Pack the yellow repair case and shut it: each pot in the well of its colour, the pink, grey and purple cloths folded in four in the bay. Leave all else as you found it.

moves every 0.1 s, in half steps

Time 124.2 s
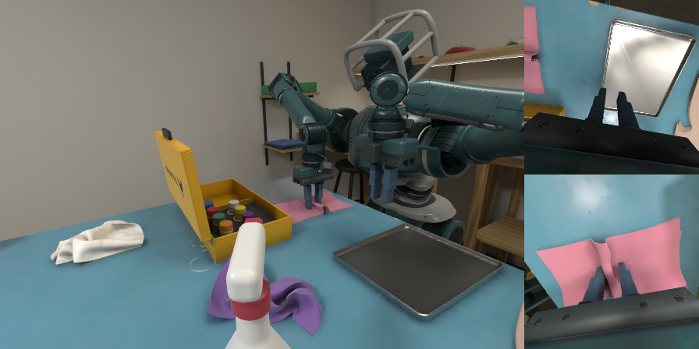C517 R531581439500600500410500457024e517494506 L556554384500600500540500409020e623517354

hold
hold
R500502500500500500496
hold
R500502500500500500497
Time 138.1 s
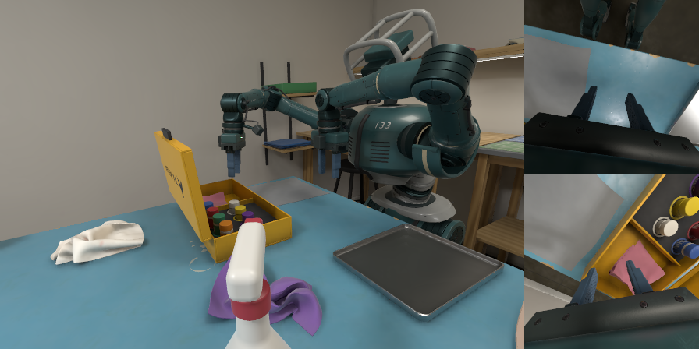C517 R473559460494600493484492402050e505503533 L544560449501600500543499410050e578495381

R538498522505466497500 L469506571
R538498522505464497500 L469506571
R536498520506464499500 L469508571
R536498520506466499500 L469508571e460498567
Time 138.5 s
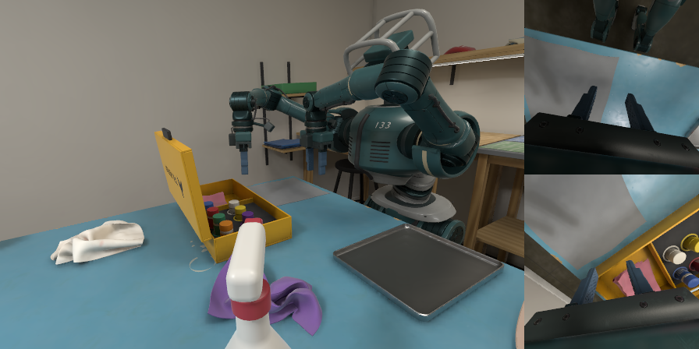C517 R481558465497600495510496401050e505503538 L538562465501600500543500410050e567494394

R538498520505466497500 L469508571e465498568
R536500522505466497500 L469506571e468502567
R536502520506466499500 L469508569
R531512517504468499500 L472512564
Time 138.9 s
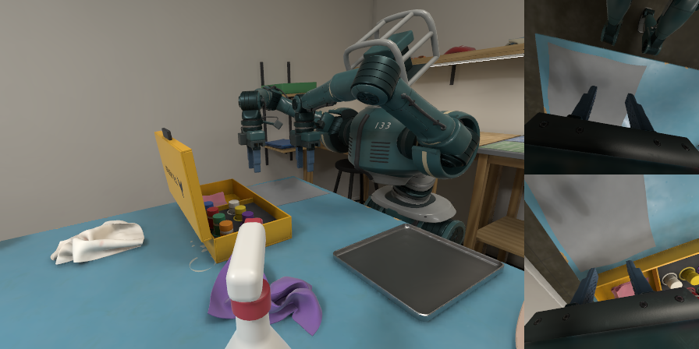C517 R489558469499600499535499406050e506503542 L532563480501600500543499410050e560495409

R526526514504474499500 L475518559
R514548509503486497500 L481530543
R507562504e492516502 L486542528
R502564501 L493548514
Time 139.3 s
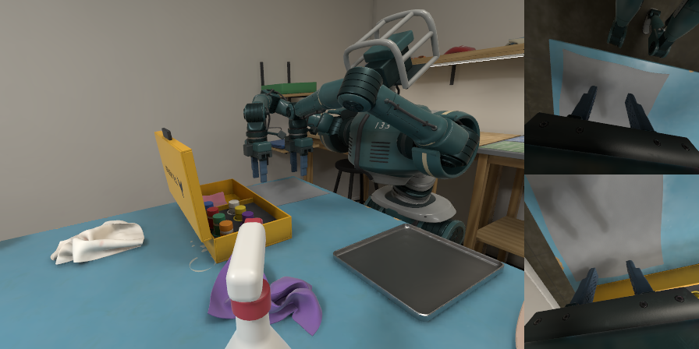C517 R492567471501600500543500410050e505506544 L528569488501600500543499410050e555499419

R500556500 L497546505
R500548500 L500542500
R500536500 L500532500
R500524500 L500522500
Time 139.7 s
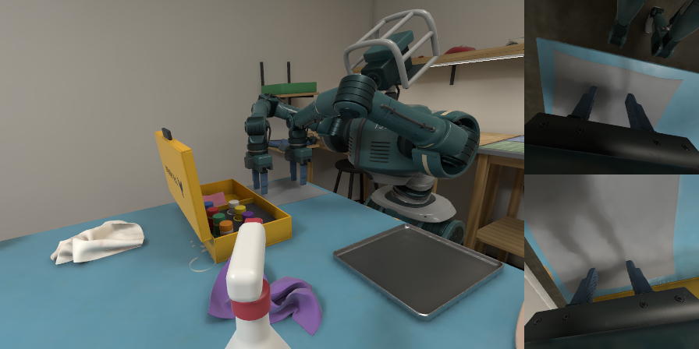C517 R492578471501600500543500410050e503510544 L528579488500600500543500410050e553503420

R500514500 L500512500
R500506500 L500506500
hold
hold
hold
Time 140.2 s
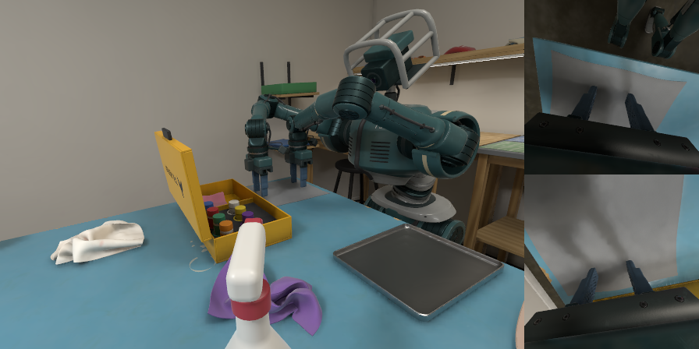C517 R492580471501600500543500410050e502511544 L528580489500600500543500410050e552504420

R500504500 L500502498
R500510500 L501506498
R500510500 L501508498e502496501
R500506500 L500506500
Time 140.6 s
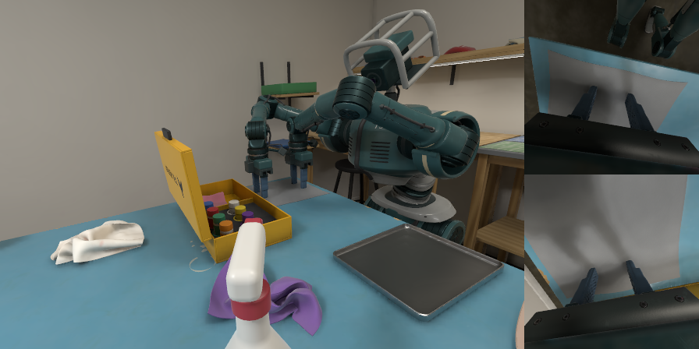C517 R492581471501600500543500410050e502512544 L528581488500600500543500410050e552503420

R500504500 L500504502
R500504498 L500504500
hold
hold
hold
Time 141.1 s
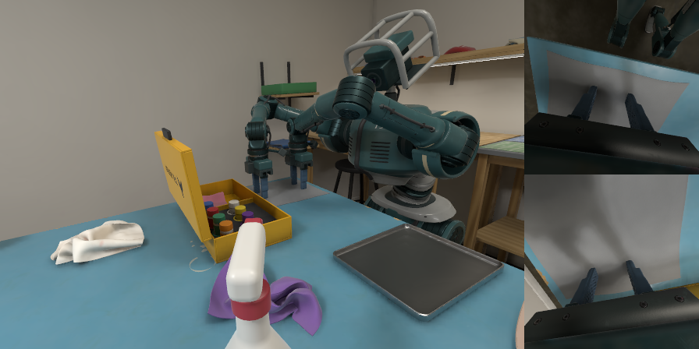C517 R492582471501600500543500410050e502512543 L528582488500600500543500410050e552503420

R500502500500500500496 L500502500500500500496
R500504500500500500490 L500502500500500500492
hold
hold
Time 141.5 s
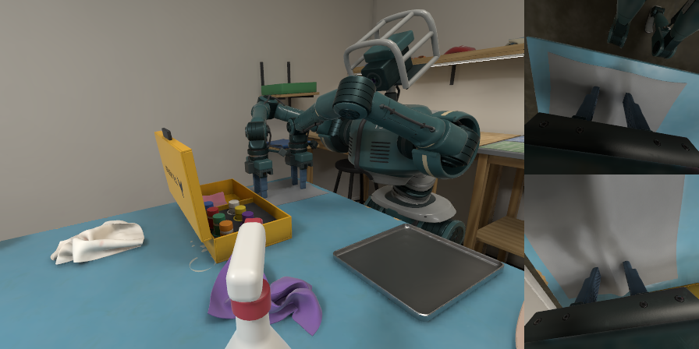C517 R492582471500600500543500410040e502512543 L528582488500600500543500410042e552503420

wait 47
R500504502500500500497 L498502500500500500496
hold
L500502500
hold
hold
hold
hold
hold
hold
hold
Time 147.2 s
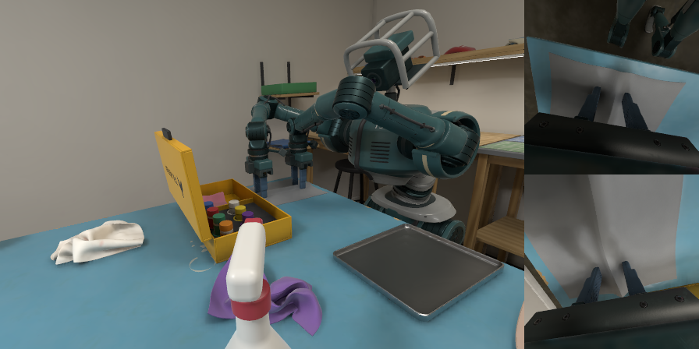C517 R492582471500600500543500410037e502512544 L528582488500600500543500410038e552503421

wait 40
R500504500500500500497 L500502500500500500496
hold
hold
R500504500500500500497
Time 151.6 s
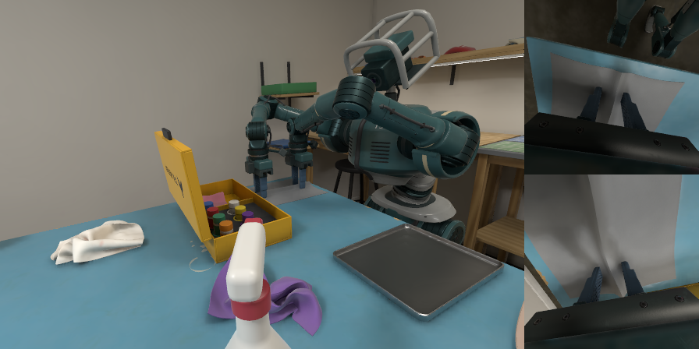C517 R492582471500600500543500410032e502512544 L528582488500600500543500410034e552503421

hold
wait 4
R500504502500500500503
hold
hold
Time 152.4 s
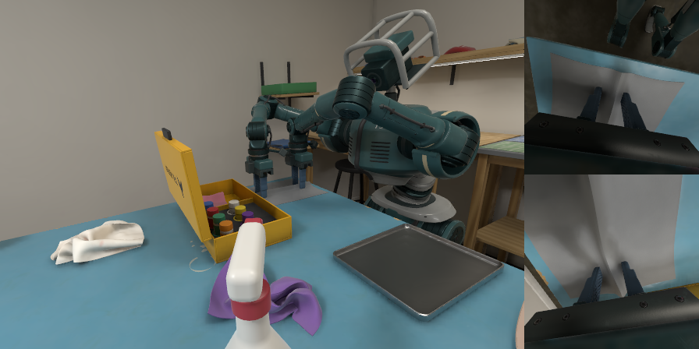C517 R492582471500600500543500410035e502512544 L528582488500600500543500410034e552503421

R500504500502500500497
hold
hold
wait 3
R499504502500500498503
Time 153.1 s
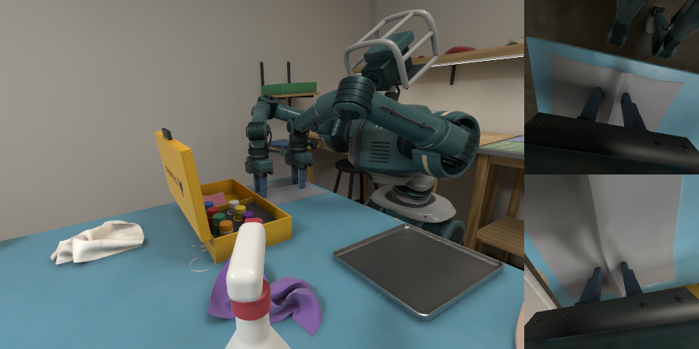C517 R492582471500600500543500410032e502512543 L528582488500600500543500410034e552503421

hold
R500504500500500500500
R500504500500500500497
R500504500500500500500
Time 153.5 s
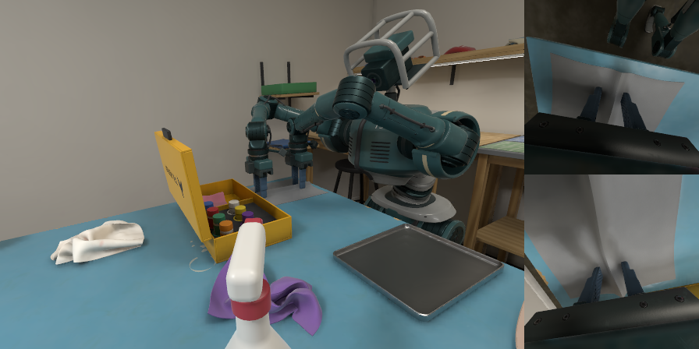C517 R492582471500600500543500410034e502512544 L528582488500600500543500410034e552503421

hold
hold
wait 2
R500504500500500500503
hold
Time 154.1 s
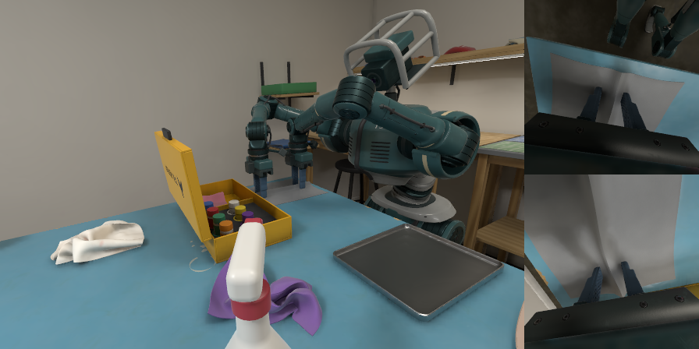C517 R492582471500600500543500410034e502512544 L528582488500600500543500410034e552503421

hold
R500504500500500500497
hold
hold
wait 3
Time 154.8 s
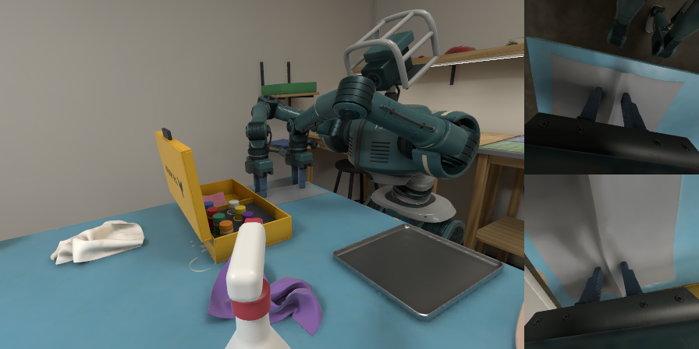C517 R492582471500600500543500410032e502512544 L528582488500600500543500410034e552503421

R500504500500500500503
hold
hold
R500504502502500500497
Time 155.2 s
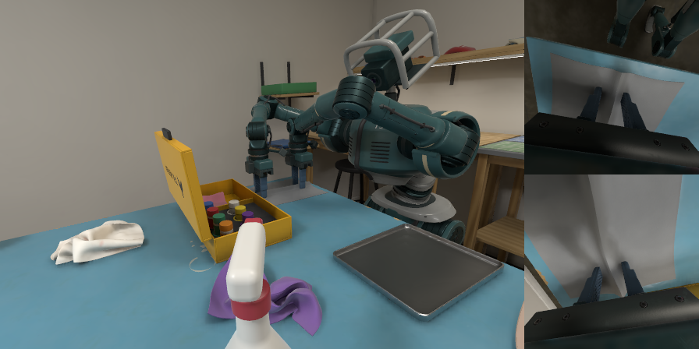C517 R492582471500600500544500410033e502512544 L528582488500600500543500410034e552503421

hold
hold
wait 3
R500504500500500498503
hold
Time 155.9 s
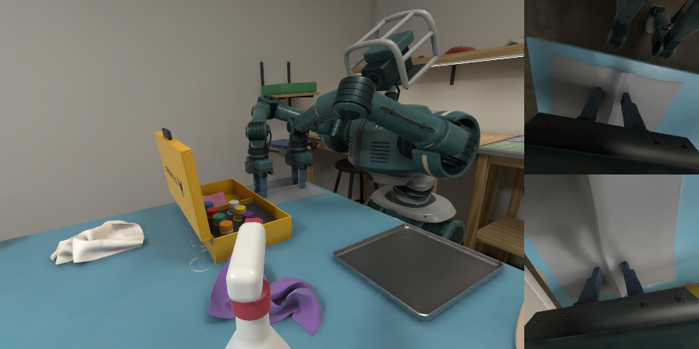C517 R492582471500600500544500410035e502512543 L528582488500600500543500410034e552503421

hold
R499504502500500500497
hold
hold
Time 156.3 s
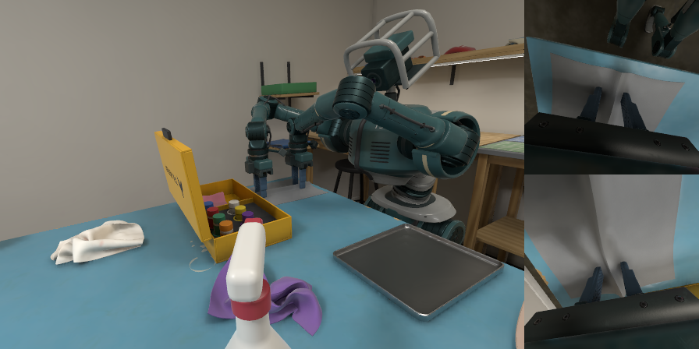C517 R492582471500600500544500410032e502512544 L528582488500600500543500410034e552503421

R500504500500500500497 L500502500500500500496
hold
hold
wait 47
R500504500500500500497 L498502500500500500495
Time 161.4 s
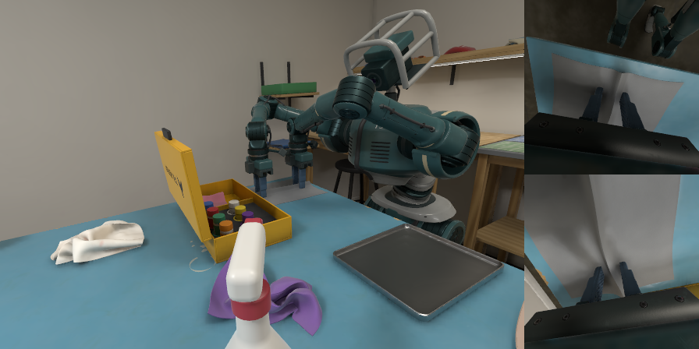C517 R492582471500600500544500410029e502512544 L528582488500600500543500410031e552503421

hold
hold
L500502500
R500504500500500500496 L500502500502500500496
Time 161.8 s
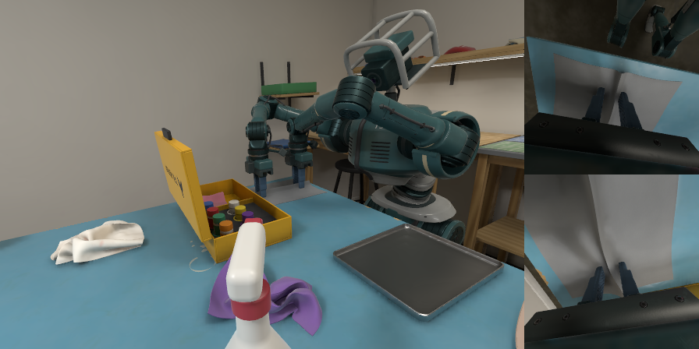C517 R492582471500600500544500410026e502512544 L528582488500600500543500410026e552503421

hold
L500502500500500500500
hold
hold
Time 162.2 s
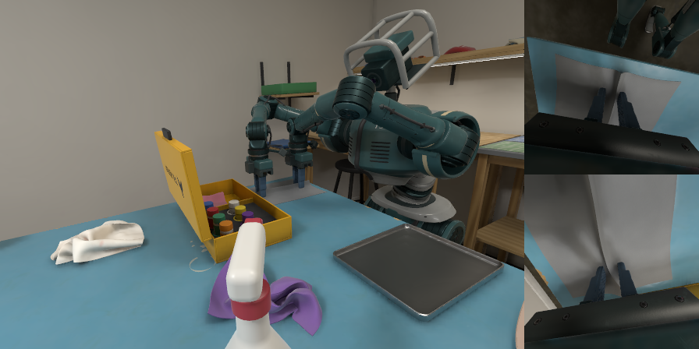C517 R492582471500600500544500410022e502512544 L528582488500600500543500410022e552504421

R500504500502500500496 L500502500500500500496
hold
hold
hold
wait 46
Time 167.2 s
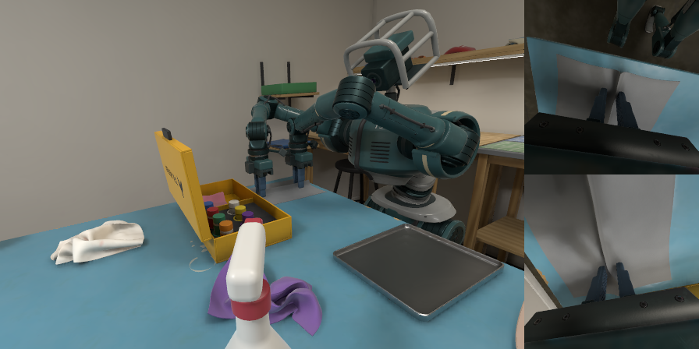C517 R492582471500600500544500410018e502512543 L528582488500600500543500410018e552503421

R500504500500500500495 L500502500500500500496
hold
hold
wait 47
R500504502500500498493 L500502500500500500493
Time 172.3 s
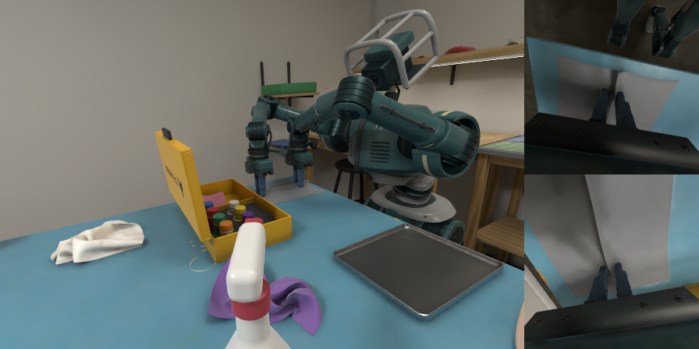C517 R492582471500600500544500410014e502512543 L528582488500600500543500410014e552503421

R500504502500500498493 L500502500500500500493
R500504500500500500494 L498502500500500500495
hold
R498504500500500500495 L500502500500500500495
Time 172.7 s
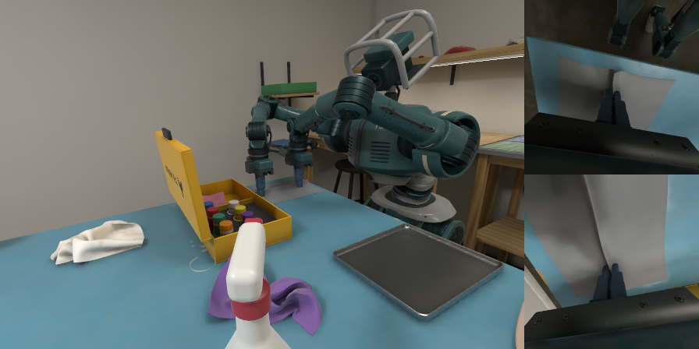C517 R492582471500600500544500410003e502512544 L528582488500600500543500410003e552503421

hold
hold
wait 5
R500496500 L500494500
R500486502 L500486500
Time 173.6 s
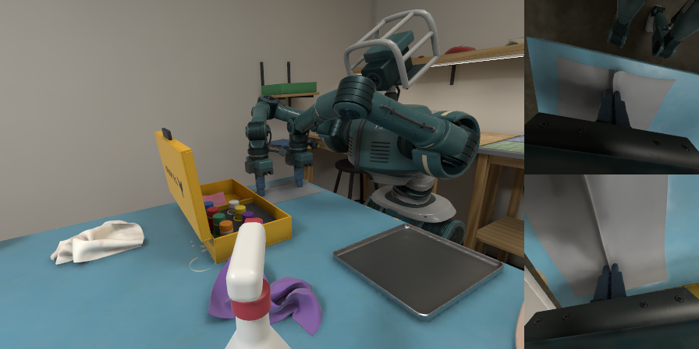C517 R492582471500600500544500410002e502512544 L528581488500600500543500410002e552503421

R500470500 L500470500
R500460500e509478502 L500460502
R500456502 L500456500
R502456501 L502454500
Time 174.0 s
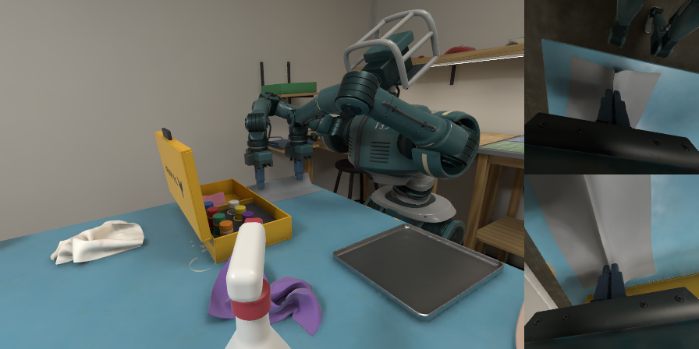C517 R492575471500600500544500410002e504508544 L528575488500600500543500410002e554500420

R502456501 L502454500
R500454500 L502456501
R500456500 L500456502
R502456500 L500456500
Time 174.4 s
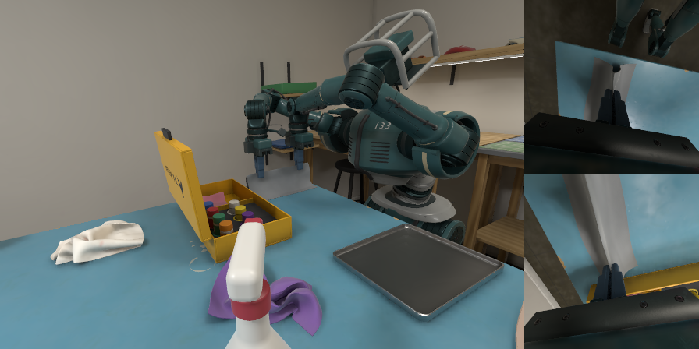C517 R492564471500600500544500410002e505505545 L529564489500600500543500410002e556497419

R502460500 L502460500
R500464500 L502464500
R500474500e508484498 L500474500e508486500
R500484500 L500484500e506490501
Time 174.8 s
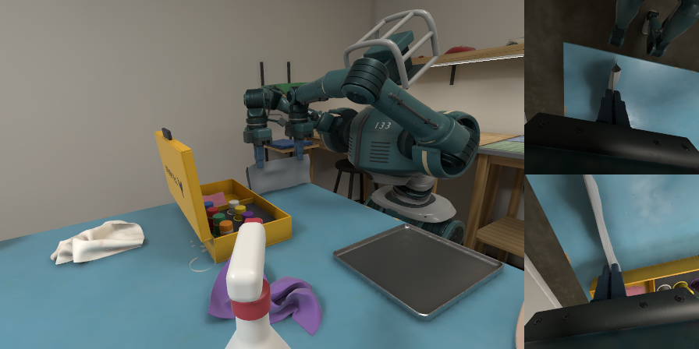C517 R493557471500600500544500410002e507502545 L529556488500600500543500410002e558494419

R500492500 L500492500e502496500
Le502498500
hold
hold
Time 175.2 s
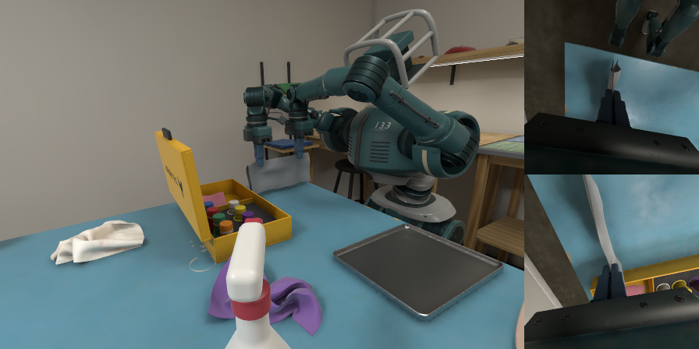C517 R493556471500600500544500410002e507501545 L529555488500600500543500410002e558493419

hold
hold
hold
hold
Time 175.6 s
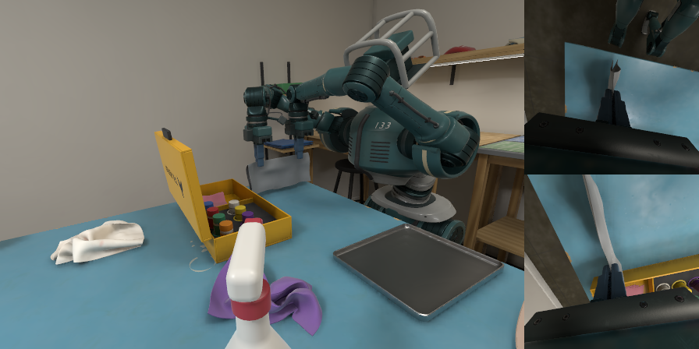C517 R493556471500600500544500410002e507501545 L529555488500600500543500410002e558493419

hold
hold
hold
R503502493502500501500 L504502493504500501500
R507504486507500503500 L507504486507500503500
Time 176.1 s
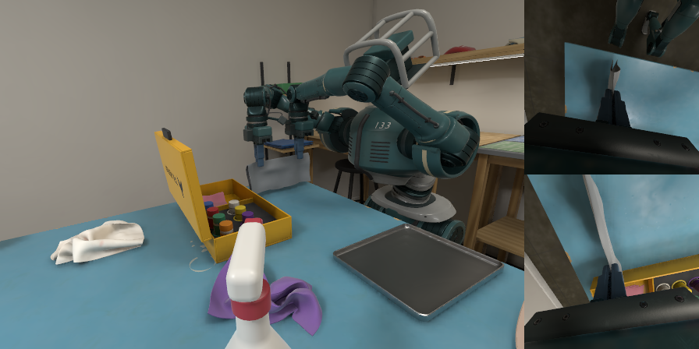C517 R493556471500600500544500410002e507501544 L529556488500600500543500410002e559493418

R513506476509500504500 L511506477509500504500
R514508472512500506500 L514508472512500506500
R515512470512500507500 L515512470512500506500
R515514470512500507500 L515514470512500506500
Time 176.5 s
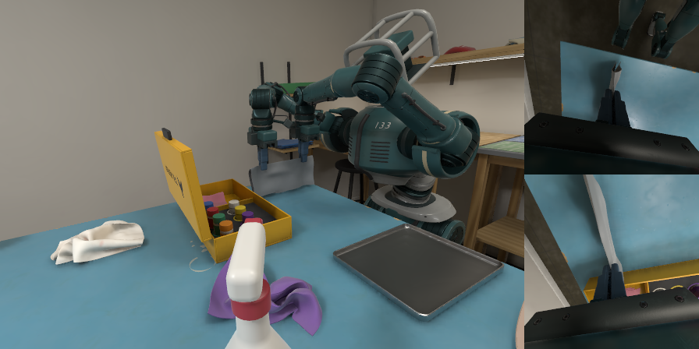C517 R496557465496600508543509410002e507499535 L532557482496600509543510410002e561494408

R514516472514500507500 L514516472514500505500
R514518472514500507500 L512518473514500507500
R514522472514500507500 L512520473514500507500
R513522474514500507500 L513522474514500507500
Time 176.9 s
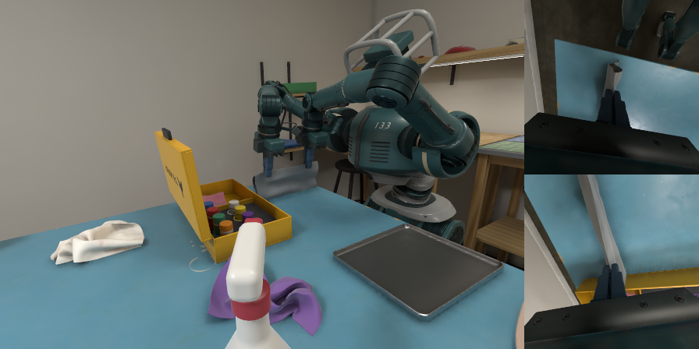C517 R498561460492598517543519412002e508499523 L534561477492598517543519412002e564497396

R511522477512500507500 L513524476514500507500e522512454
R513524476512500507500 L513524474512500507500
R513526476514500507500 L511524475512500507500
R511526477514500507500 L509526477514500507500
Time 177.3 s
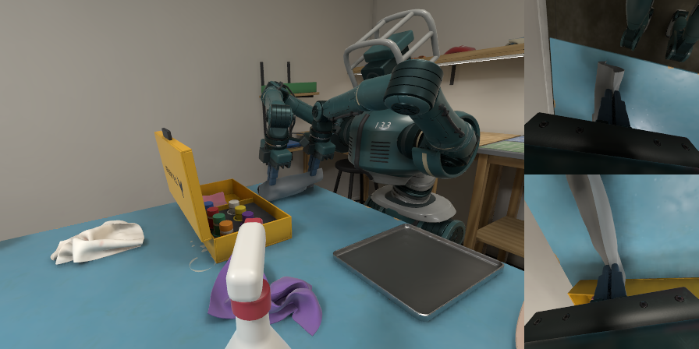C517 R501566454486595528541532415002e510500512 L537566471486595528541532414002e569500385

R510526479514500507500 L509528477514500507500
R510526479514500507500e519508448 L511528479514500505500
R511528479512500506500 L510528479512500506500
R510530481512500506500 L508528480512500506500
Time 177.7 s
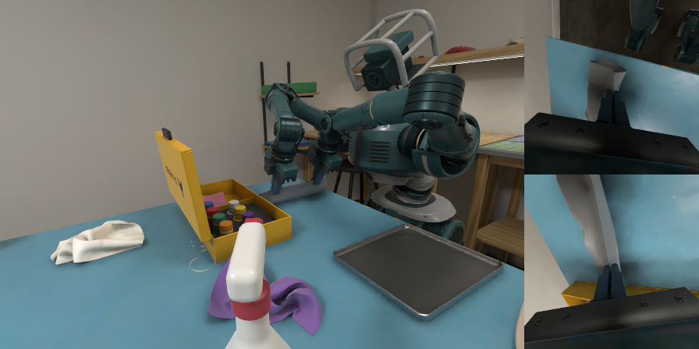C517 R503572449482591538539542418002e513503501 L539572467482591538539542418002e574506376

R508528484510500506500 L508528482510500506500
R507526484510500506500 L508526484510500506500
R506520488507500504500 L507520488507500504500
R504512493504500501500 L504514493505500503500
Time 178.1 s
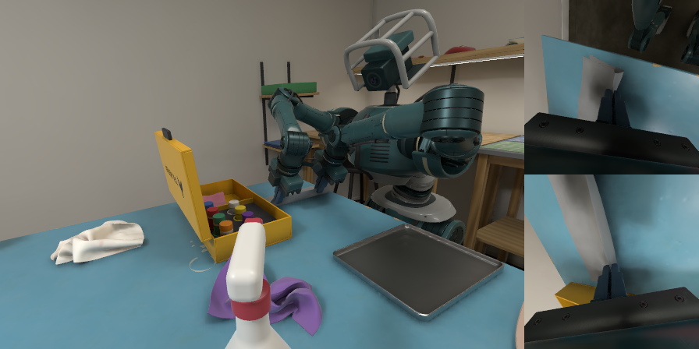C517 R505578446479587544538549421002e516507493 L541577463479587544538549422002e578511370

R501506498
R500504500500500500500
hold
hold
hold
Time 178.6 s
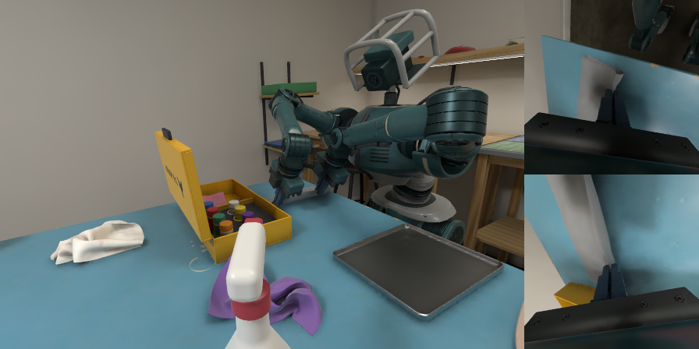C517 R505578445478587545537550422002e516507492 L541578463478586545537550422002e578512369

R500502500500500500518 L500502500500500498518
hold
L498502500
hold
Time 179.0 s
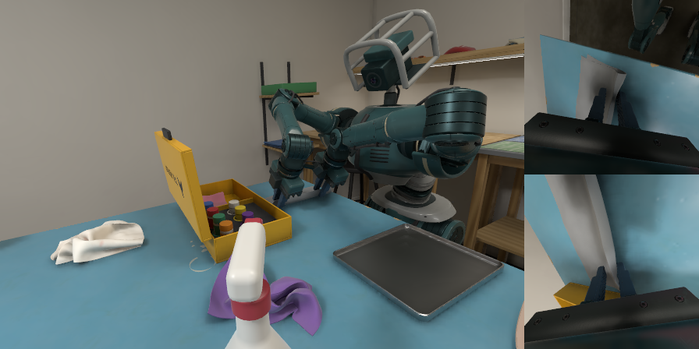C517 R505578445478587545537550422020e516507492 L541578463479587545538550422020e578512369

hold
hold
R502498500 L500498498
R501496498 L501494498
R503492495 L503492495
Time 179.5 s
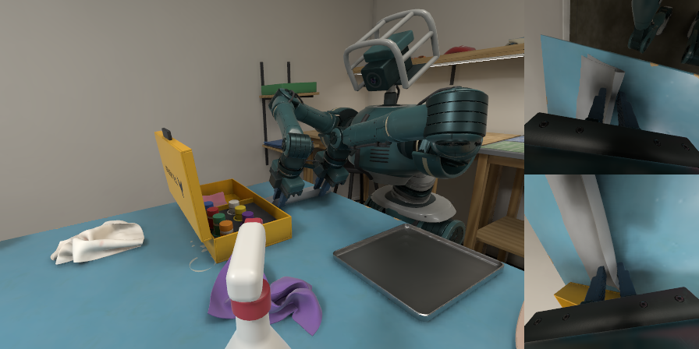C517 R505578445478587545537550422020e516507492 L541578463479587545538550422020e578512369

R503488493 L503490495
R503486493 L503488493
R504486493 L504484493e515490494
R504484491 L508478490e521488491
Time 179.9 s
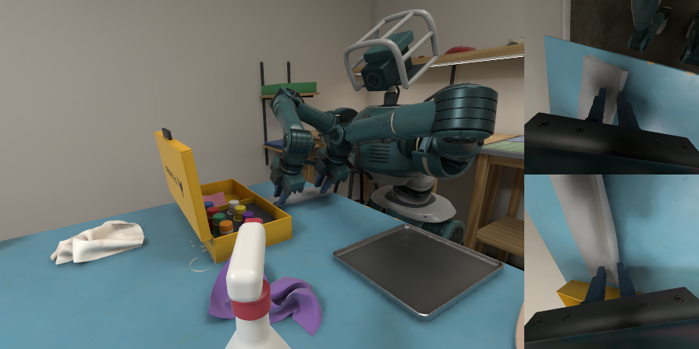C517 R506575444478587545537550422020e517506491 L542575461479587545538550422020e581511368

R504482489 L511470485e526490488
R503476487 L515462476e537490483
R503468485 L521458466496500499500
R500468490495504497500 L528460446488502494500
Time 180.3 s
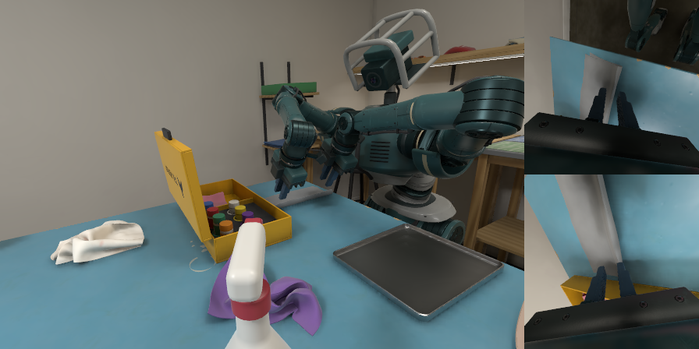C517 R506570441478587545537550422020e519505489 L545567456479587544538549421020e589509364

R496476501484512493500 L536472426479502489500
R491484512475518491500 L539480411472502486500
R490488517473518492500 L542482406470502485500e556492487
R490490519475518489540 L541484404469502483500e553492490
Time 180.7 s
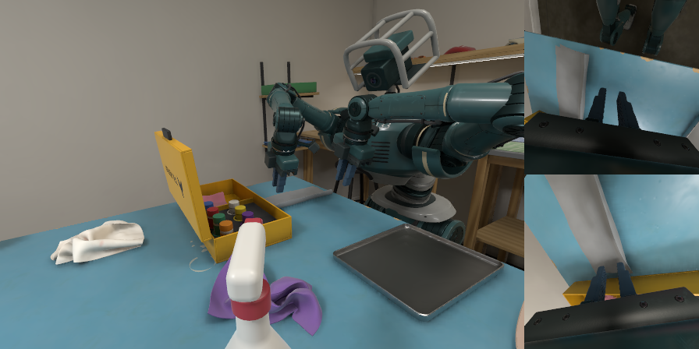C517 R505566443488594531530533410020e515502498 L554562436488596525540528413020e601508360

R490490519475518489500 L541484402467502483500e549494491
R492492518478520493500 L535484403468500485500e539498493
R500496516483524496500 L523484404470500485500e530498495
R504500516487528499500 L505486406476500487500
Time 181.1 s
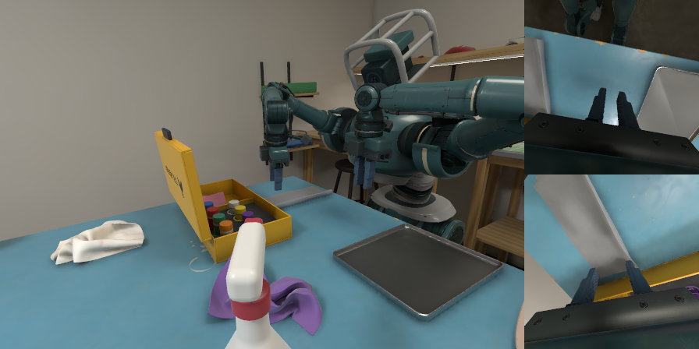C517 R504564447497598517515517403053e510501511 L560558415498600504541504409020e611507358

R506502517492530500500 L484488413486500493500
R510504516496532501500e501488520 L467490419
R512506516496532501500e504486518 L456490426
R514506515496532501500 L456492434
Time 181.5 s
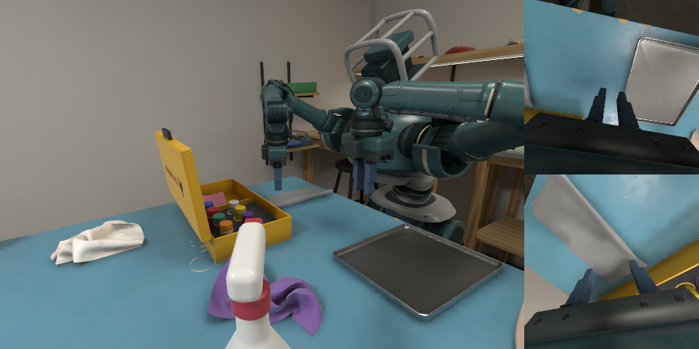C517 R506565450499599514492513401060e510498516 L552555399500600501541501409020e614511356

R512506516496534501500 L460494444
R512506516497532503500 L465496455
R513504513497532503500 L471496464
R512504516496532501500 L480496474
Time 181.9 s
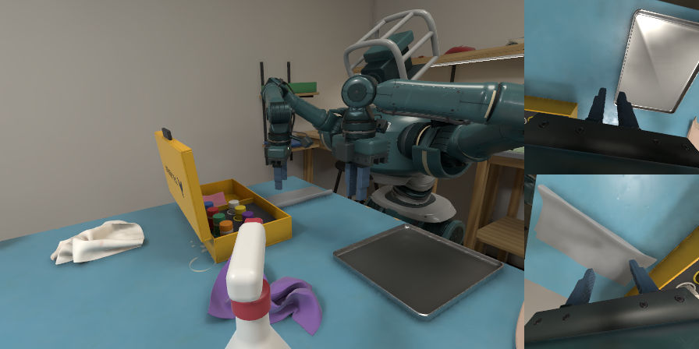C517 R509566453501599511467510406060e510497520 L545554390500600500541500409020e611512356

R512506516496532501500 L488498482
R512506516497532503500 L491498490
R513506513497532503500
R514506515494532501500 L500500498
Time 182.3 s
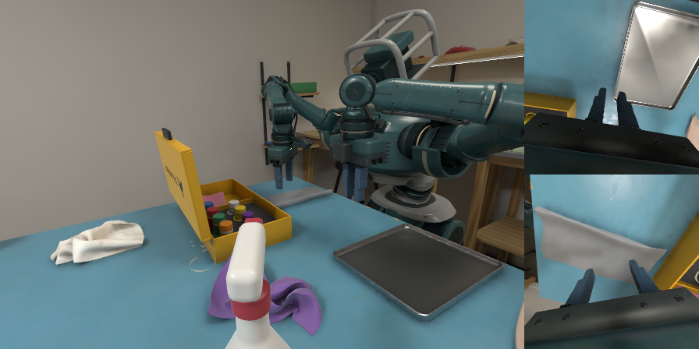C517 R512568457501600508446507416060e511495524 L544554388500600500541500409020e611512356

R512506516494532501500e507484521 Le502494501
R512504516496532501500
R511504514496532501500
R509506514497532503500
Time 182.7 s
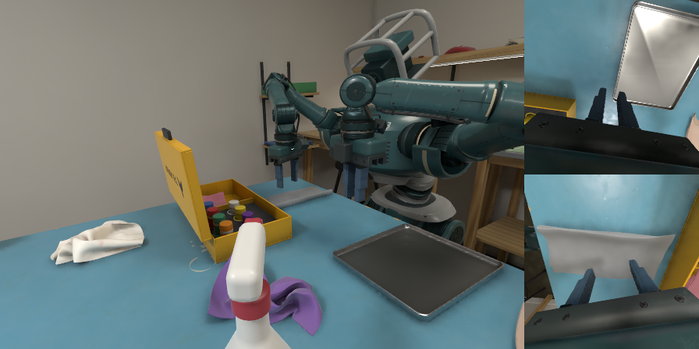C517 R514569460502600504427504432060e512492529 L544554388500600500541500409020e611511356

R512506516497532503500
R511504514496530501500
R509504512496526501500
R506504509498520500500
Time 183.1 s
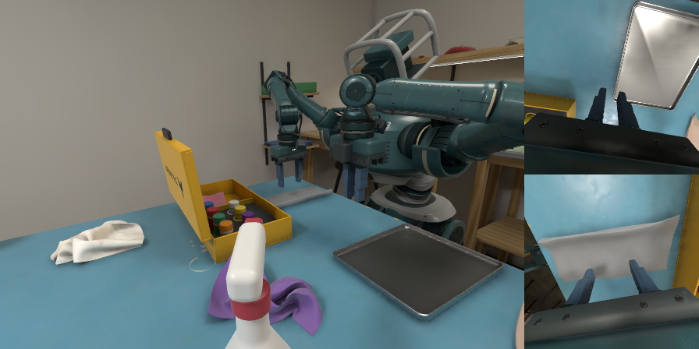C517 R517570463501600501414501448060e513490532 L544554388500600500541500409020e611511356

R506502507498516500500
R505502505498514500500
R503502505498510500500
hold
